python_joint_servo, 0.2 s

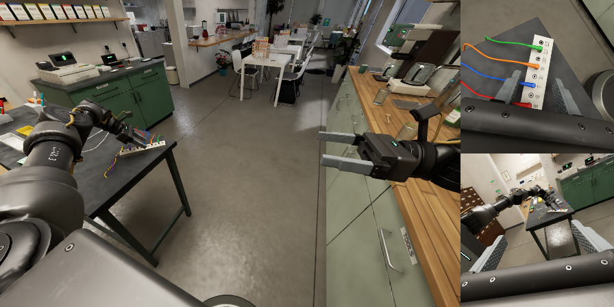R joints 60 35 -31 121 -53 19 -84, 456 -43 339, -4 99 -10, 98 2 -18, 110. L joints 92 61 -135 28 -30 68 -127, 549 712 48, 43 -40 -81, -68 -73 1, 55. Torso joints 652. Head 24 41. Camera 127 35 556, 69 31 -66, 41 -91 0
right.servo_j([1.053, 0.616, -0.534, 2.105, -0.932, 0.323, -1.468])
right.gripper.move(0.110)
left.servo_j([1.598, 1.061, -2.357, 0.497, -0.523, 1.185, -2.216])
left.gripper.move(0.055)
torso.move(0.652)
head.move(0.420, 0.721)

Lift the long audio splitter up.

left.servo_j([1.531, 1.040, -2.303, 0.481, -0.485, 1.163, -2.186])
